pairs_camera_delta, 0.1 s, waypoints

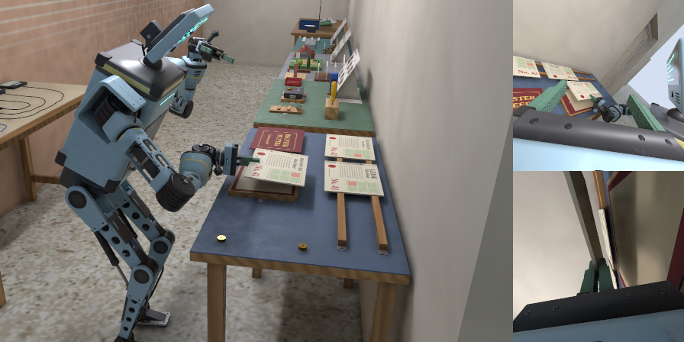R 0 -33 1871, 99 11 0, -11 92 39, 5. L -152 -493 2158, 57 40 -72, -73 -16 -67, 110. Base. Camera 778, 4 -92 -39

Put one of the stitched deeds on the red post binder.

R: position x=-14 y=-4 z=+19 rotation rx=+0.0 ry=-0.6 rz=+0.1 grip=-4 | L: position x=-1 y=+0 z=+0 rotation rx=+0.1 ry=+0.0 rz=+0.0 | base forward=+0 left=+0 turn_left=+0.0
